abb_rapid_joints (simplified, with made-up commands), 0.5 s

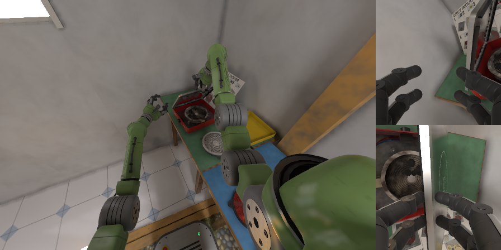R joints 16 56 40 24 50 -115 17, 764 -339 266, 47 8 -88, 87 14 47, 11, tips 19 -23 146, 18 3 145, -18 3 145, -18 -23 146. L joints -16 6 53 50 54 -34 13, 747 -83 230, 80 -59 -6, -46 -56 -69, 45, tips 18 31 147, 18 -31 147, -18 -31 147, -18 31 146. Torso joints 624. Base. Head -20 46. Camera 110 -28 672, 66 -23 -72, -33 -94 0
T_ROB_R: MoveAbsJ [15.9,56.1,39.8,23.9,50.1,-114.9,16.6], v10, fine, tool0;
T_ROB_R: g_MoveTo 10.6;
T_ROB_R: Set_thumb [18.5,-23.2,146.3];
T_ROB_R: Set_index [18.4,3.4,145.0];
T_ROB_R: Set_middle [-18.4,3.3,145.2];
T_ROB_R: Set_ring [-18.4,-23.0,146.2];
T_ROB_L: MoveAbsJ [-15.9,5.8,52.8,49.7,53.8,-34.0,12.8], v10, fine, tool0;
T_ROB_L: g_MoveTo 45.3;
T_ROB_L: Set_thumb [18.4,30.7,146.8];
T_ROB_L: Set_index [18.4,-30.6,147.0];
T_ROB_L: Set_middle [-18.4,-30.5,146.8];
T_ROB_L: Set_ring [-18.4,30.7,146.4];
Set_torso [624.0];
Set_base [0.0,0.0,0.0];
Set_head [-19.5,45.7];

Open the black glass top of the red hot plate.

T_ROB_R: MoveAbsJ [14.3,75.7,22.1,15.3,45.1,-110.8,14.5], v200, fine, tool0;
T_ROB_R: g_MoveTo 0.0;
T_ROB_R: Set_thumb [18.5,-15.4,144.8];
T_ROB_R: Set_index [18.4,-5.7,141.0];
T_ROB_R: Set_middle [-18.4,-6.1,140.7];
T_ROB_R: Set_ring [-18.4,-10.5,142.6];
T_ROB_L: MoveAbsJ [-22.2,16.0,48.0,40.2,46.0,-25.7,14.9], v150, fine, tool0;
T_ROB_L: g_MoveTo 45.8;
T_ROB_L: Set_thumb [18.4,31.0,147.0];
T_ROB_L: Set_index [18.4,-30.9,147.0];
T_ROB_L: Set_middle [-18.4,-30.9,146.9];
T_ROB_L: Set_ring [-18.4,31.2,146.8];
Set_head [-19.4,45.8];
